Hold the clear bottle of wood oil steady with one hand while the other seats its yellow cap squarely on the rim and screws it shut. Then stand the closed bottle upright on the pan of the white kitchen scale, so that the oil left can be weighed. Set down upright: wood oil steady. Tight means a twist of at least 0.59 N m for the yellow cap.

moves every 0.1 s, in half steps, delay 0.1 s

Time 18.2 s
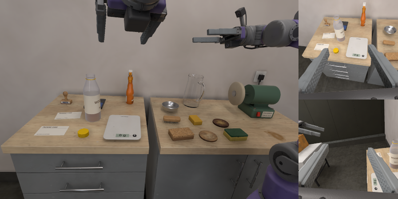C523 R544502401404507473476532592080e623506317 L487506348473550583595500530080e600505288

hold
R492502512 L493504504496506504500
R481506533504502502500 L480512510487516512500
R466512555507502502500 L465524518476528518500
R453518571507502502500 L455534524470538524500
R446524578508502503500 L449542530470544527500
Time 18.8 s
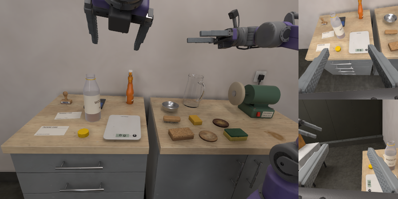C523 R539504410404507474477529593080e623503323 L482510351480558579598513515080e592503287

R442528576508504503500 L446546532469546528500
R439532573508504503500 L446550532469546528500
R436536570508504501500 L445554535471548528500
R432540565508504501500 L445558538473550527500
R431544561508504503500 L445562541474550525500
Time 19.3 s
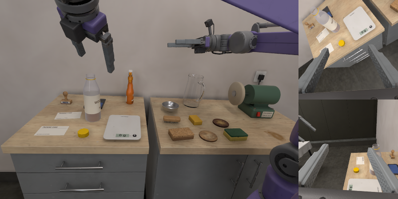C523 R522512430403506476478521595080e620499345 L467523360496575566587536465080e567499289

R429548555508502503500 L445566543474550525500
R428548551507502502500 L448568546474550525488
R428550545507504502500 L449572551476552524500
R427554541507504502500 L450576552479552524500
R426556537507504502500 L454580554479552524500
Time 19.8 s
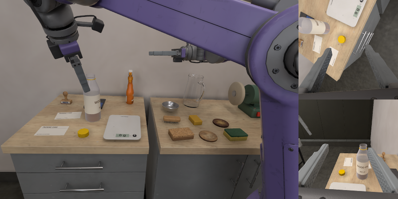C523 R502526444402505479480513597080e611501365 L452542373504589546549538422068e543503298

R424558532508502501500 L457582557477552523500
R425560527507502499500 L461584559479552521500
R424562522506504500500 L464586559480550520500
R424562517507504502500 L468586558481548517500
R424562511507502502500 L472586559481548517500
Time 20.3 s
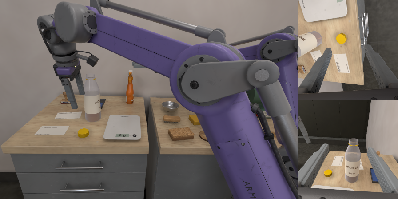C523 R481542452402505482482507598080e600507381 L441566389503597525498526403068e525515313

R423564507506502500500 L477588561481546517500
R423564504506502500500 L481590560482544516500
R425562500506502500500 L484590557485542513500
R428558494 L485590553487538512500
R437546489503502500500 L489578542488528511500
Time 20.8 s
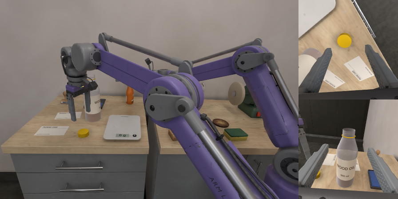C523 R458561453402505483483501599080e584520392 L435593406495600508452505412068e515535331

R451530490 L491560529493516507500
R471516494 L495536515497508503500
L497514505
L500502500
hold
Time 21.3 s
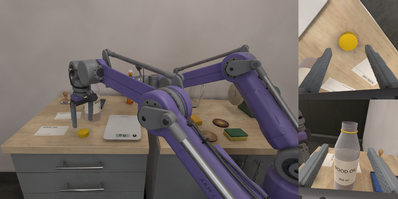C523 R451565451401505484484500599080e580524394 L434602410493600505445500417068e513541335

R500500500 L500500500500500500492
R487502498 L499506501
R466506495 L499518501
R441512491 L499528501
R423516488 L497534500
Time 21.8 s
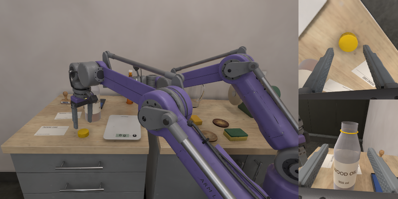C523 R444567450401505484484500599080e576527394 L434605410492600505445500417060e513541335

R423518488 L497534500
R431520489 L499530501
R450524491 L500524503
R469526495 L499518501
R480530496 L500516500
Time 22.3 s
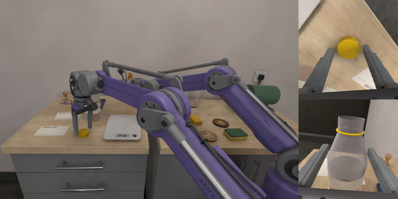C523 R428573448401505484484500599080e567538396 L433613411492600505445500417060e512542336

R487532498 L500514500
R490530498 L499514501
R492530499 L499514501
R494522500 L500510500
hold
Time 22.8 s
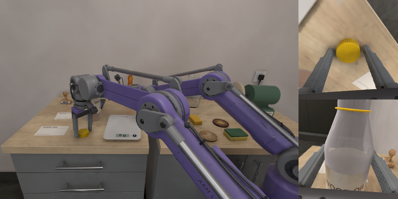C523 R425580447401505484484500599080e564543398 L433616411493600505445500417060e512543336

hold
R500500500501500499492 L500500500500500500492
R500500500
R500500500500500500492
hold
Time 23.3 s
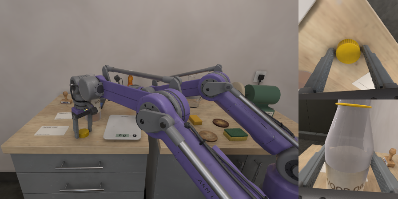C523 R425581447401505484484500599075e564543398 L433616411493600505445500417052e512543336

R500500500500500500492 L500500500500500500492
hold
L500500500500500500492
hold
R500500500500500500492 L500500500500500500492
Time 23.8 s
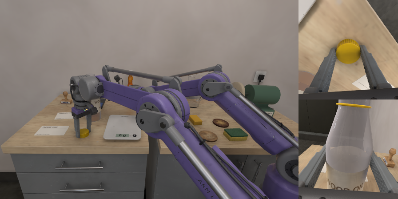C523 R425581447401505484484500599074e564543398 L433616411492600505445500417046e512543336

hold
hold
R500486500 L500480500
R500472500 L501458499500496500500
R504458496 L510436494500480500500
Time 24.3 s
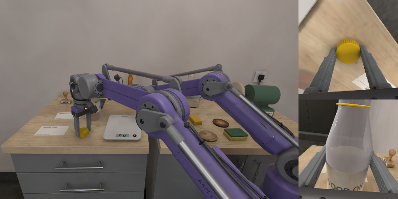C523 R425578448401506484484500599073e565542397 L433612411493600505446500416046e512542336

R513452491 L522424489500464500500
R531454478500498500500 L540418478500452500500
R546464465500496500500 L556418469500448500500
R559480455501496501500 L564420464500446500500
R565492450501496501500 L567424462500446500500
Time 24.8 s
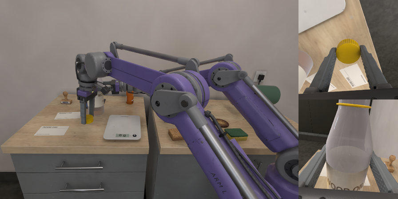C523 R434568440402505482482500598073e572529392 L444590404491600501486500401046e522526329

R565498450500494500500 L567424462500446500500
R565500450500494500500 L566424463499446499500
R565500450500494500500 L567424464499446499500
R565498450500494500500 L567424462500446500500
R567498449500494500500 L567424462500446500500
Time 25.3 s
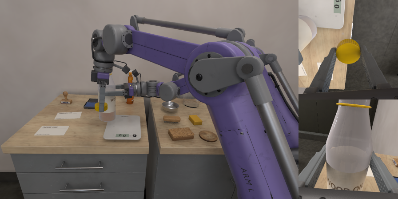C523 R452568427403505478478500598073e583516384 L463570394492600497536500407046e536512317

R565498447500494500500 L567426462500444500500
R565500450500494500500 L566426463500444500500
R565500450500494500500 L567424464500446500500
R565498450500494500500 L570424467499446499500
R565498450500494500500 L572426476499446499500
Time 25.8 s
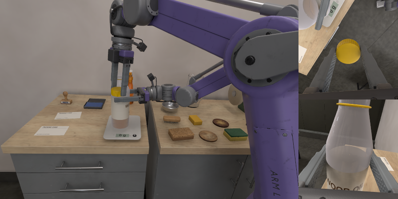C523 R471568413404505473473500596073e594508376 L481549384494600493578500437046e546505308

R565500450500494500500 L571438504500446500500
R562500453500494500500 L567454537500446500500
R556498458 L550476557500452500500
R549498465501496501500 L529498563501462499500
R537500472501496501500 L515508553501478499500
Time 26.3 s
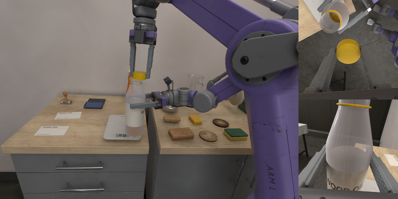C523 R487568400405505469469500595073e604502368 L496539393498600491598500478046e545507315

R527500479500496500500 L507510542500492500500
R513498488 L503506521500498500500
R504498496 L501502507
hold
hold
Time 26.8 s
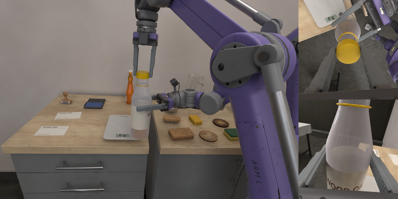C523 R491568398406505467467500594073e606502366 L498540399498600491598500482046e544510320

R500500500 L501502504500500500490
L502506509
L501506507
L500506503
L500508500
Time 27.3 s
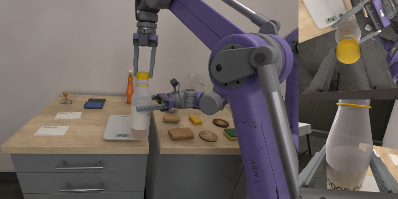C523 R491568398406505467467500594073e606502366 L498541400499600491598500482046e543510321

L501510499
L501510499
L500508500
L500504500
L500502500
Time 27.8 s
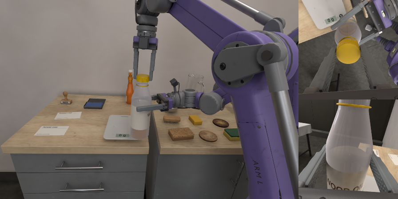C523 R491568398406505467467500594073e606502366 L498543400498600491598500482046e544509319

hold
hold
L500506500
L500512500500502500500
L500512500500508500500
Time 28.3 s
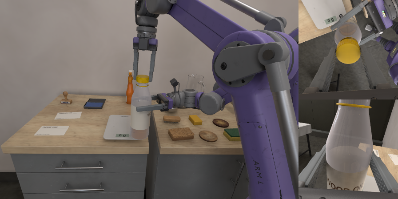C523 R491568398406505467467500594073e606502366 L498545400498600491598500481046e544509319

L500508500500518500500
L500504500500538500500
L500504500500558500500
L500502500500578500500
L500502500500592500500
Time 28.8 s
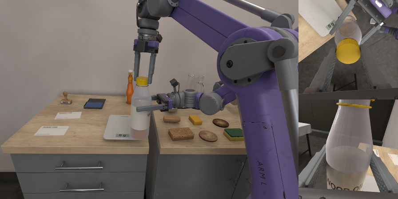C523 R491568398406505467467500595073e606502367 L498546400495600493582500442046e546508316

L500502500500598500500
L500502500500598500500
L500504500500600500500
L500504500500600500500
L500502500500598500500
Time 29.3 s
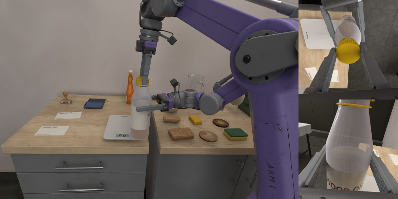C523 R491568398406505467467500595073e606502367 L498546400491600500503500400046e548505311

L500502500500598500500
L500502500500598500500
L500504500500600500500
L499504501500600500500
L499502501500598500500
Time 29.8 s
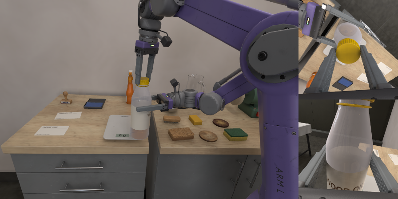C523 R491568398406505467467500595073e606502367 L498546400494600507422500437046e549504307

L500502500500598500500
L501502501500600500500
L501502501500600500500
L501502501500598500500
L500502500500598500500
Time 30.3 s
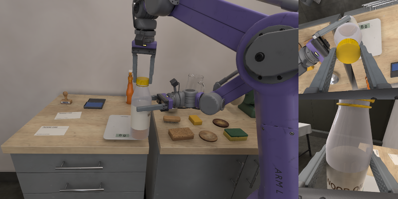C523 R491568398406505467467500595073e606502366 L498546400502600508403500524046e548504309

L500502500500598500500
L500502500500600500500
L501502501500598500500
L501502501500594500500
L500502500500590500500
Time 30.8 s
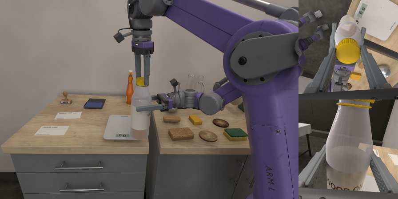C523 R491568398406505467467500595073e606502367 L498546400508600503460500591046e545507313

L500502500501580499500
L500502500500570500500
L501502499500558500500
L503502500500546500500
L501502501500528500500
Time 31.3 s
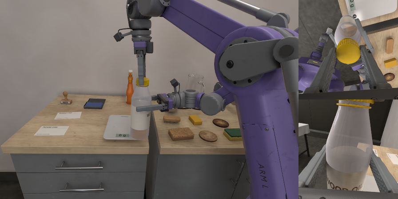C523 R491568398405505469469500595072e607502366 L498546400508600498516500599046e544508316

L500500500500512500500
R499498499500498500492
R500498497500496500500
L500500500
hold
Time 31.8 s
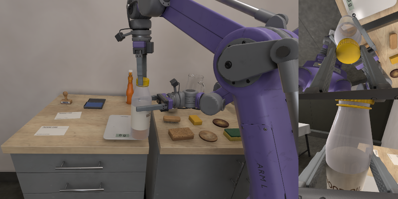C523 R491568398405505468468500595071e606502366 L498546400509600498520500598046e543508316

hold
hold
L500500500500522500500
L500502500500542500500
L500502500500552500500
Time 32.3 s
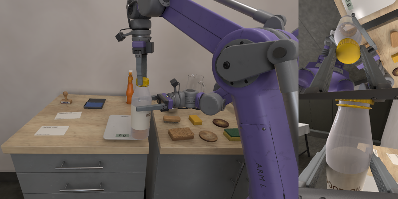C523 R491568398405505470470500595071e607502366 L498546400509600497528500596046e543509317

L500500500500550500500
L500500500500534500500
R500500497501490499500
R500500497 L501500499500510500500
L501500499500512500500
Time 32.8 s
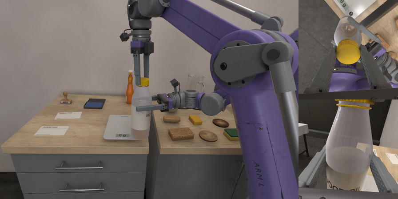C523 R491568398405505470470500595071e607501366 L498546400508600496550500586046e543509318

hold
L501500499499510501500
hold
hold
R500498497499490499500 L500500500500506500520
